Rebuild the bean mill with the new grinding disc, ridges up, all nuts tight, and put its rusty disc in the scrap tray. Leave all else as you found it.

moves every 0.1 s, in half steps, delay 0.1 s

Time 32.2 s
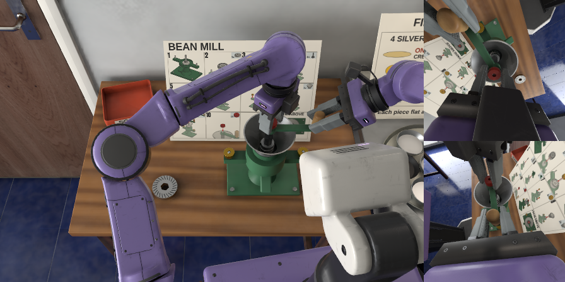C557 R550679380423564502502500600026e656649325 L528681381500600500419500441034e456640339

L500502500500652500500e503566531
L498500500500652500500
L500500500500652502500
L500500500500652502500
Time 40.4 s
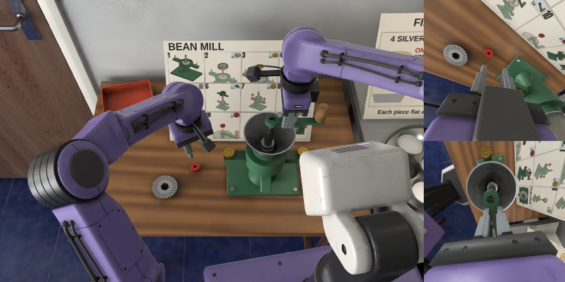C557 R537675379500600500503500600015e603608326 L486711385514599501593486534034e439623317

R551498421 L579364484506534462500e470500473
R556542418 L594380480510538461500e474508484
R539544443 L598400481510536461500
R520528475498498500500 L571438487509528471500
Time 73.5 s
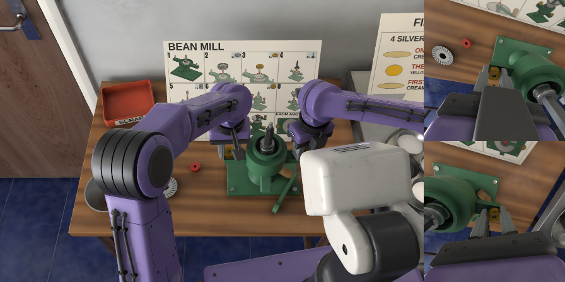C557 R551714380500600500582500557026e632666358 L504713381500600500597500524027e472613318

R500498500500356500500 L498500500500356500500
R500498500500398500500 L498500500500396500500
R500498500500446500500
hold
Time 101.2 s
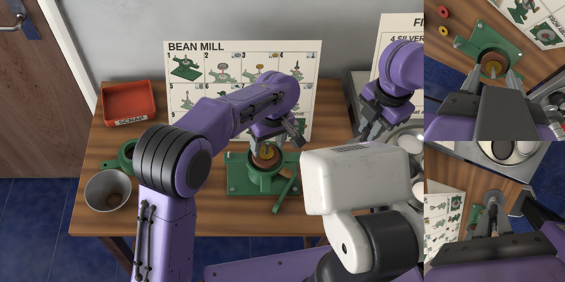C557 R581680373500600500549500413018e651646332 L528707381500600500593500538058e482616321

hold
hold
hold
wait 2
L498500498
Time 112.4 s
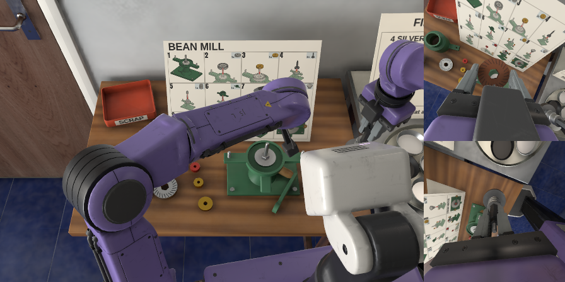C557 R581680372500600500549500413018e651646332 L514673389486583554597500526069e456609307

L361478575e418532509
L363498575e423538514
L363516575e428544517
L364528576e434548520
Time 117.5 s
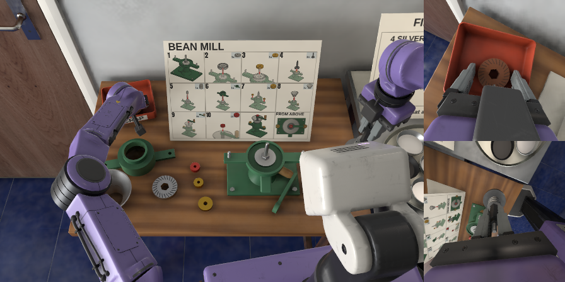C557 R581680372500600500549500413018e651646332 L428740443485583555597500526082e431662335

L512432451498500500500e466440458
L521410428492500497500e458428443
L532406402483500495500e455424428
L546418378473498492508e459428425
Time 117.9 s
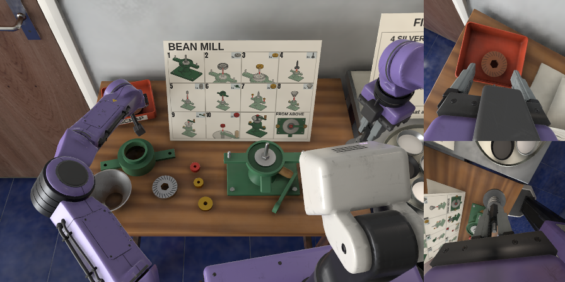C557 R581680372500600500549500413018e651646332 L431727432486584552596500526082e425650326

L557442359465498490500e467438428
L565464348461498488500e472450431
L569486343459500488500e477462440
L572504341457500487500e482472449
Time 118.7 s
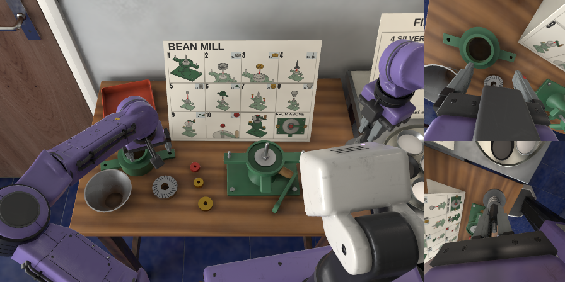C557 R581679372500600500549500413018e651646332 L453724383497599513596499528090e417638308

L540570411473500494500e498512510
L525562447483500495500
L512540476
hold
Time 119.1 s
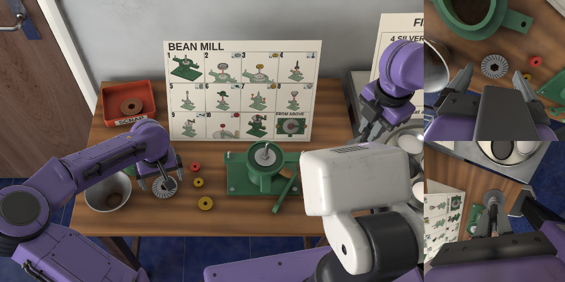C557 R581680372500600500549500413018e651646332 L459735371500600501596500528090e417640309

hold
hold
hold
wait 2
L500518500
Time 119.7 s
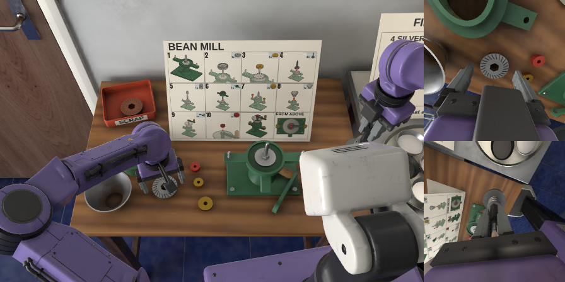C557 R581680372500600500549500413018e651646332 L459735371500600500596500528090e417641310

L500536500
L500544500
L500538500
L500522500
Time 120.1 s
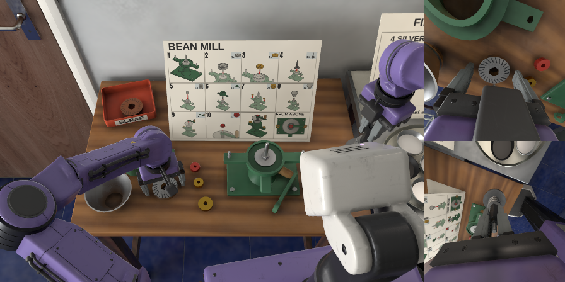C557 R581680372500600500549500413018e651646332 L459742371500600500596500528090e418642312

hold
hold
hold
L500500500500500500460
L500500500500500500460
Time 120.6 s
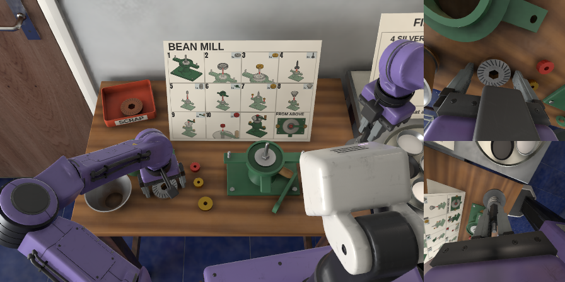C557 R581680372500600500549500413018e651646332 L459743371500600500596500528090e418643313

L500500498500500500460
L500500498500500500490
L500500498500500500490
L500500498500500500490
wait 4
L500480500
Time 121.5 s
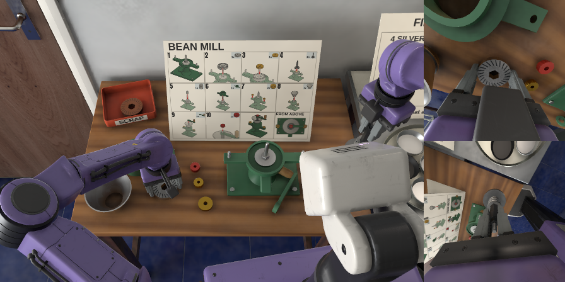C557 R581680372500600500549500413018e651646332 L459743371500600500596500528069e418643313

L502456500500502500500e497488483
L518420503500504500500e503472480
L540392504500508500500e513460484
L569380509500510500500e533448497
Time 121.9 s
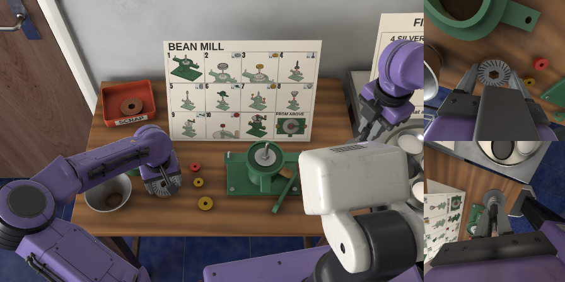C557 R581679373500600500549500413018e651646332 L460735371500600500596500527069e418639310

L595378513500514500500e551442512
L615386514500516500500e565442524
L625392516500518500500e574446532
L633404517500518500500e583452539
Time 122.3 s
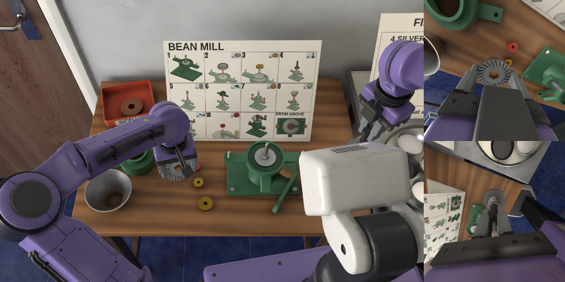C557 R581679372500600500549500413018e651646332 L476715374500600500598500519069e428629313

L639412518500520498500e590460543
L645420517500520498500e596466544
L647428517500520498500e602474545
L649442518502520500500e608484545
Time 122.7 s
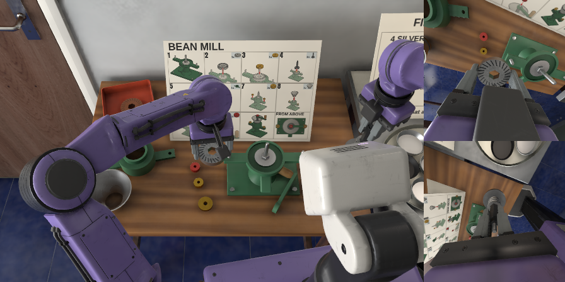C557 R581680372500600500549500413018e651646332 L499701377500600500600500508069e444623321

L647460517502520498500e610496546
L625492516502518498500e594510543
L593524511500514498500
L552562506
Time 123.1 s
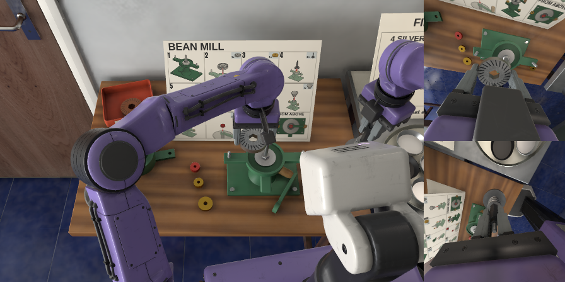C557 R581680372500600500549500413018e651646332 L523696380500600500600500497069e461624328

L522584503
L504584501
L498568498e501524520
L498540498
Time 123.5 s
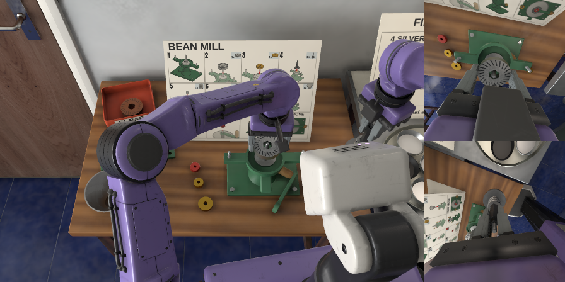C557 R581680372500600500549500413018e651646332 L528709381500600500600500495069e464628333

hold
hold
hold
hold
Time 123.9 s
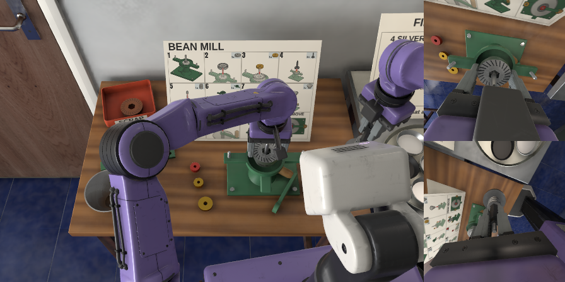C557 R581680372500600500549500413018e651646332 L528713381500600500600500495069e464629334

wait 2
L498500498
L498504498
L498508498
L500510500500502500500
L500512500
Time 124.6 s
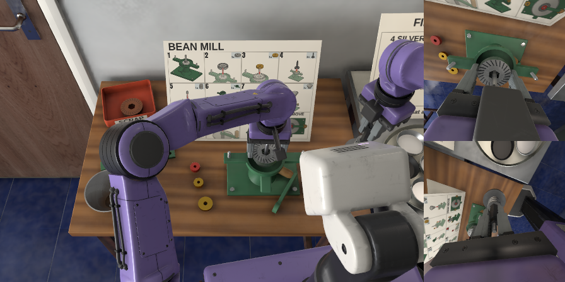C557 R581680372500600500549500413018e651646332 L527714381500600500600500495069e464630334

L500512500
L500510498
L500506498
hold
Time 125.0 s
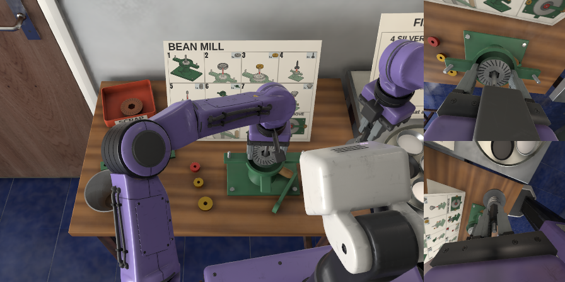C557 R581680372500600500549500413018e651646332 L528717381500600500600500494069e464631335

hold
L498500498500500500521
hold
hold
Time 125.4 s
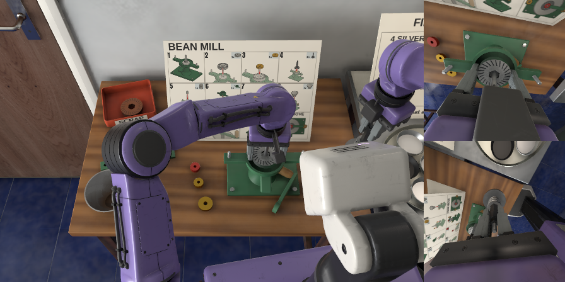C557 R581680372500600500549500413018e651646332 L528717381500600500600500494087e464631335

hold
hold
L500484500
L500462498
L495424495500496500500e487472478
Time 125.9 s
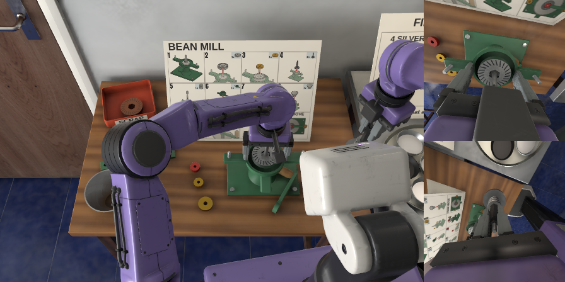C557 R581680372500600500549500413018e651646332 L527715381500600500600500494090e464630334

L483394489500492500468e477460464
L457392477500484500500e457452449
L429412460500478500500e437452435
L399462446500472500500e416464430
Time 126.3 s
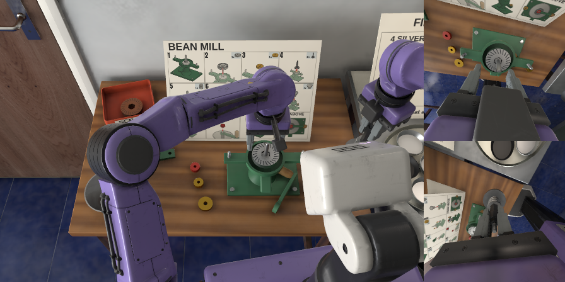C557 R581680372500600500549500413018e651646332 L522698378501600500600499501058e458622326

L381510435500468500500e402478430
L375558432498466502500e402496438
L383588433498466502500e413508450
L396614441498470502500e430520469
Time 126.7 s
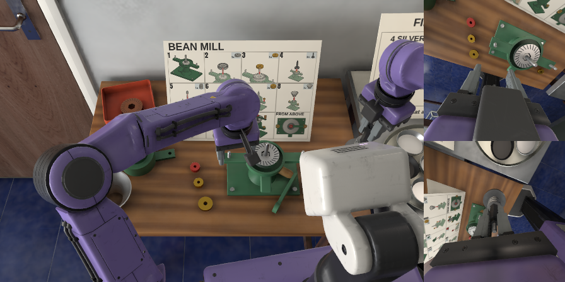C557 R581679372500600500549500413018e651646332 L502704367501600501598499520058e442620316

L411628449500474502500e445526487
L432636459500478500500e466532509
L450634468500482500500e484534526
L471610481500486500500e499530534
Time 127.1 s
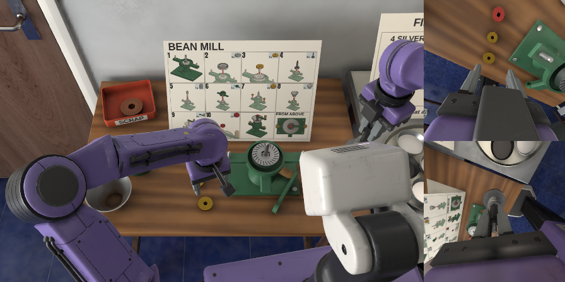C557 R581679372500600500549500413018e651646332 L489726360500600500594500534058e434625315

L485578490
L495542495500496500500
L499518496
hold
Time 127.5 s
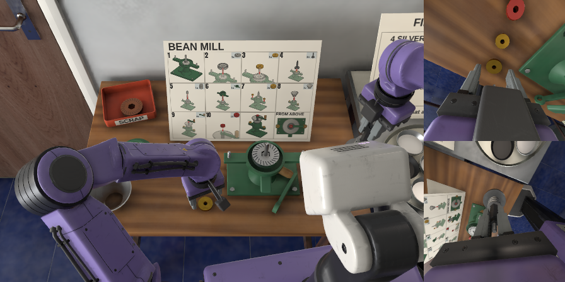C557 R581680372500600500549500413018e651646332 L487737359500600500593500538058e435628320

hold
hold
L500500500
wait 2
L500514500
L500528500
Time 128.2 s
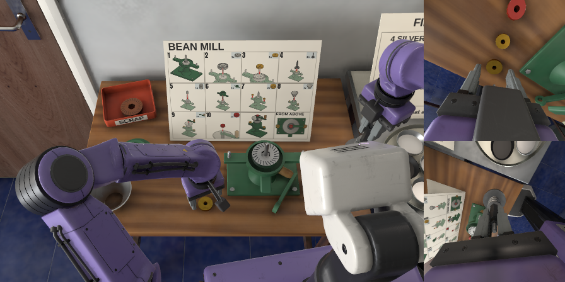C557 R581680372500600500549500413018e651646332 L487737359500600500593500538058e435628320

L500536500
L498532500
hold
L498508498
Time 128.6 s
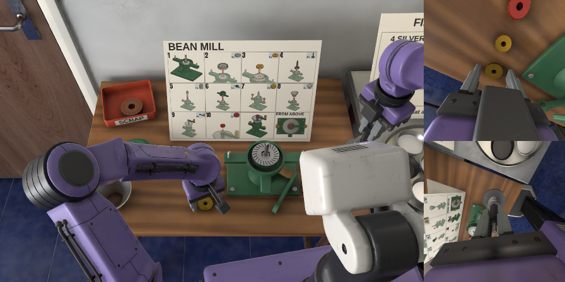C557 R581680372500600500549500413018e651646332 L487742359500600500593500538058e437630323

hold
hold
L500500500
L500500500500500500460
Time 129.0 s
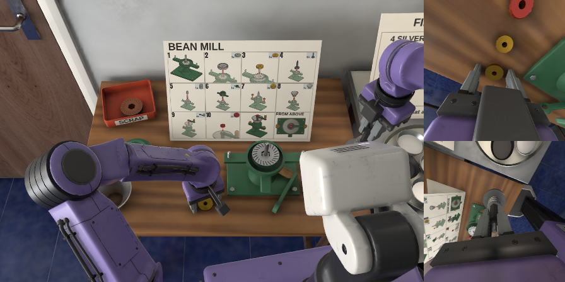C557 R581680372500600500549500413018e651646332 L487743359500600500593500538058e437630323

L500500500500500500460
L500500500500500500460
L500500500500500500490
L500500500500500500490
L500500498500500500490
hold
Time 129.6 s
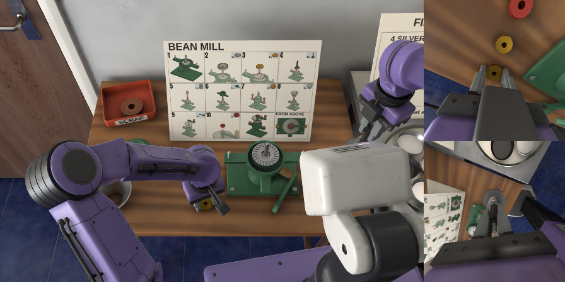C557 R581680372500600500549500413018e651646332 L487743359500600500593500538036e437630323

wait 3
L498482500
L500460500e489488478
L509428506e487476466
L519404509e494470463
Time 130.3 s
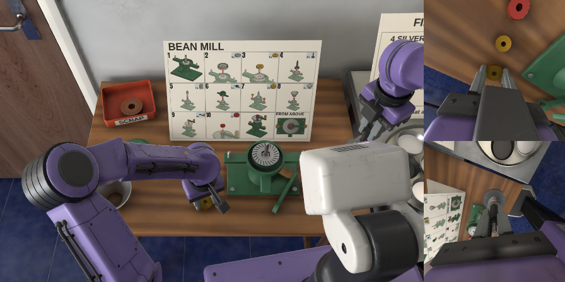C557 R581680372500600500549500413018e651646332 L488738359500600500593500538036e436629320

L537384520e511464469
L554376529e527462480
L571378538e545464495
L582382543e558468505
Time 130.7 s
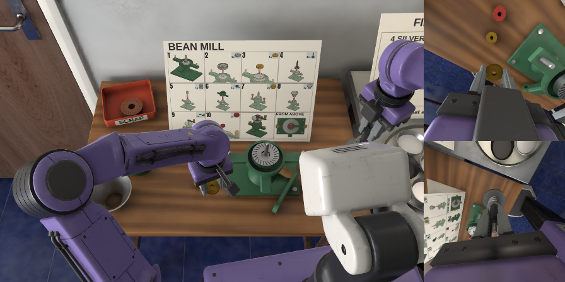C557 R581679372500600500549500413018e651646332 L495718364500600500593500538036e439622316

L592390547e568476517
L599398550e577482522
L605410553e588488532
L607424555e595496537
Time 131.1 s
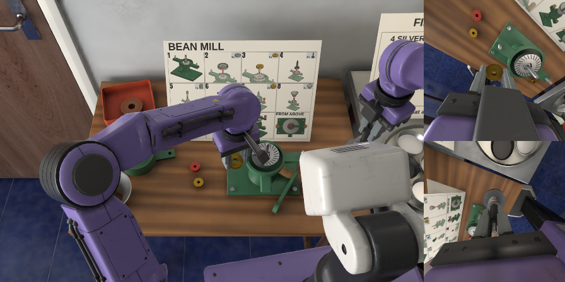C557 R581679372500600500549500413018e651646332 L511700372500600500593500538036e452618319

L597454552e589506538
L582486543e575516538
L552518529e548520530
L526536514e525518522
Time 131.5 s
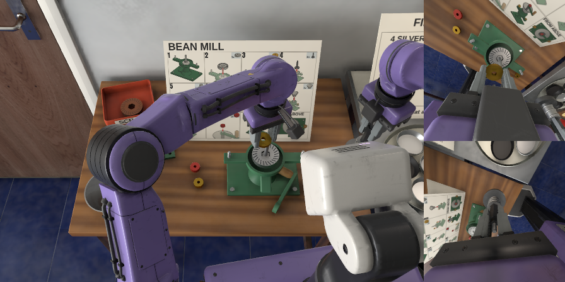C557 R581680372500600500549500413018e651646332 L526695380500600499593501538036e465620326

L507532505e508512511
Le501506506
hold
L498500498
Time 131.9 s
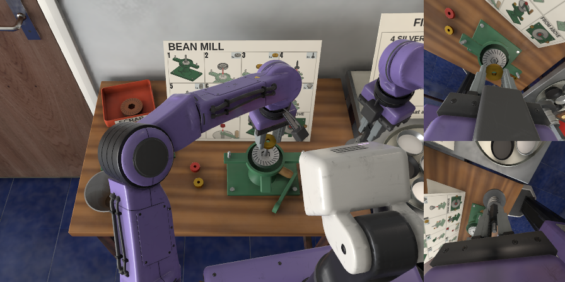C557 R581679372500600500549500413018e651646332 L528699381500600500593500538036e466622327

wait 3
L498500498
L500506498
L500510500
L500514500
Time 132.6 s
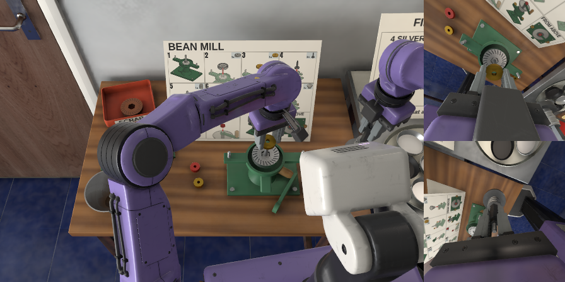C557 R581680372500600500549500413018e651646332 L527700381500600500593500538036e466622328

L498514498
L498514498
L498512498
L500512498
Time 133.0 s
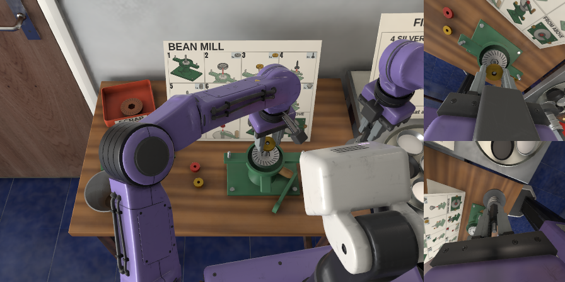C557 R581680372500600500549500413018e651646332 L527703381500600500593500538036e467622328

L500514498
L500514498
L498514500
L498512500
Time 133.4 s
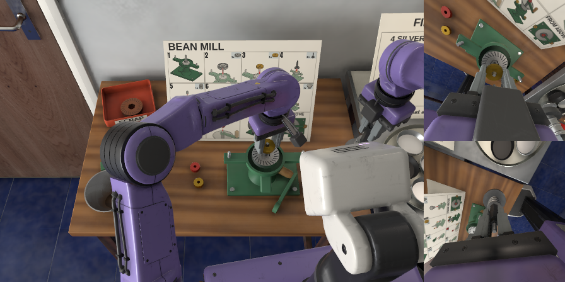C557 R581680372500600500549500413018e651646332 L528705381500600500593500538036e467623329

L498512500
L498512498
L500512498
L500514498
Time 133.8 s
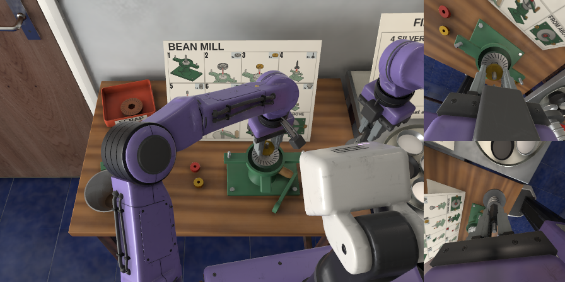C557 R581680372500600500549500413018e651646332 L527707381500600500593500538036e467624329

L500514500
L498514500
L498512498
L498512498
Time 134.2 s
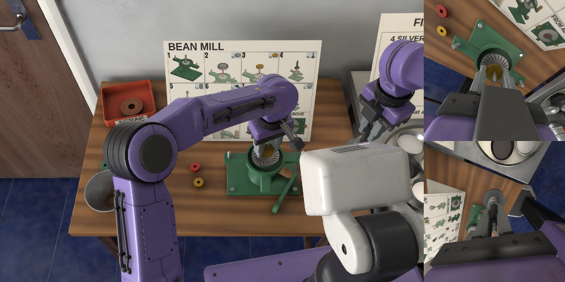C557 R581680372500600500549500413018e651646332 L527710381500600500593500538036e467624330

L500514498e499508508
L500514498
L500514498
L498510500
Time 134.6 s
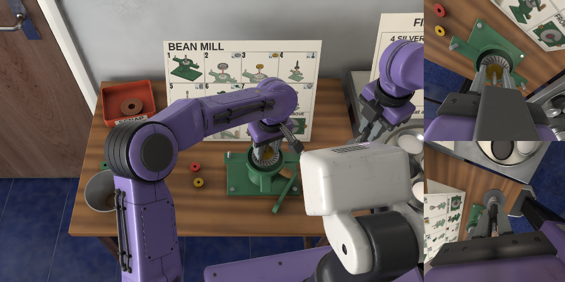C557 R581680372500600500549500413018e651646332 L527712381500600500593500538036e467626331

L498506500
hold
hold
L500500498500500500522
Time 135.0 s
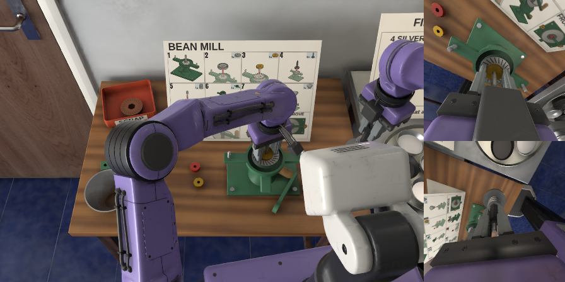C557 R581680372500600500549500413018e651646332 L527714381500600500593500538036e467626331

hold
hold
hold
L498490500
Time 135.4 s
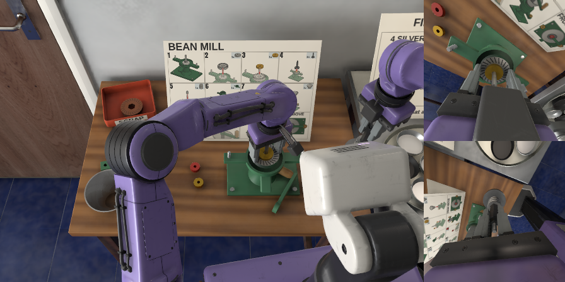C557 R581680372500600500549500413018e651646332 L527714381500600500593500538058e467626331

L498472500
R490488500 L490448500500498500500
R473474502 L475426502499492496500
R444458505e459464530 L444424509496484489500e439484474
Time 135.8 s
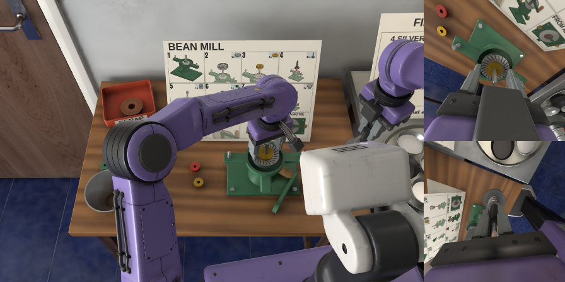C557 R580678373500600500549500413018e650645332 L526707381501600500592500539058e466623329

R409448512 L402436517491476482500e405496473
R376450519 L367462523487470478536e385512472
R355460522 L348484527485466477500e381522471
R347474522 L342502526483464477500e387534472
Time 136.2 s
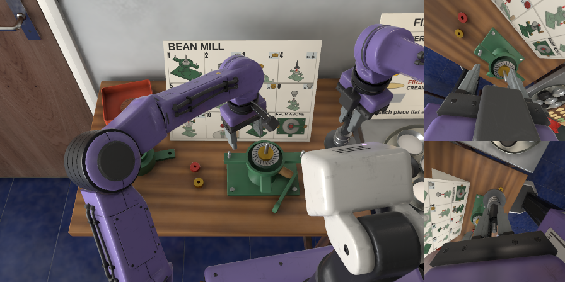C557 R562671376500600500549499413018e636635341 L507698385513599495584492553094e448624324

R347486520 L344512524481464477500e399542474
R353502521 L346520524481464479500e410548478
R361520519 L348526525479464478500e424552484
R386534516 L348532525479464480500e435554490
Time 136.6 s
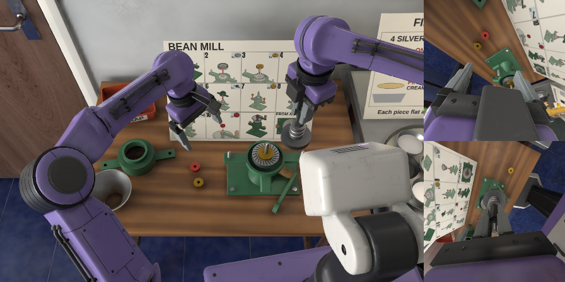C557 R537671379500600500549500413018e614630350 L481701389528595489569488571094e432631320

R428544509 L348538525477466480500e448558498
R467538505 L351544523477466482500e460562508
R492524501 L353548523477468482500e473568520
L361556521477470482500
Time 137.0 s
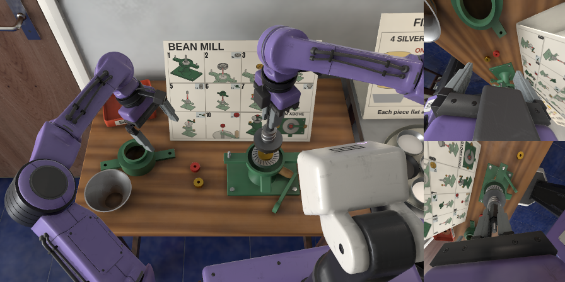C557 R527678381500600500549500413018e607632354 L455708393542589483552492585094e424642321

L368566518476472484500
L393570511480478487500
L432566506487484492500
L470550499492492497500
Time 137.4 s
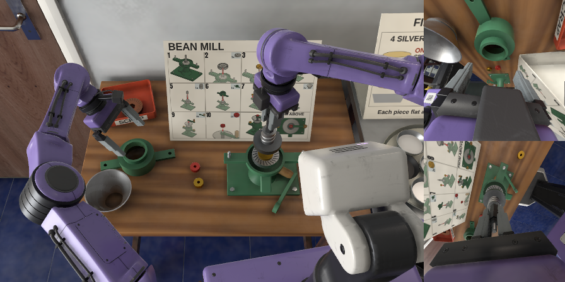C557 R527679381500600500549500413018e607632354 L435719396552582479539499592094e424655327

L492528499
hold
hold
hold
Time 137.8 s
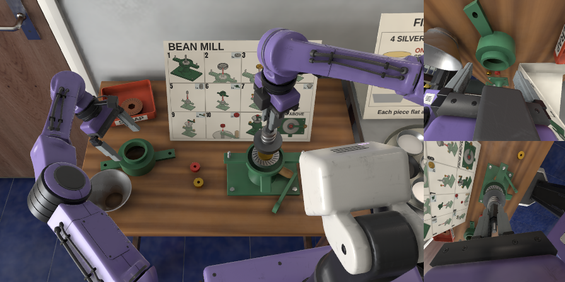C557 R527679381500600500549500413018e607632354 L434723396553582478538500593094e425657328

hold
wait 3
L511516494500498500500
L522532489
L527540486
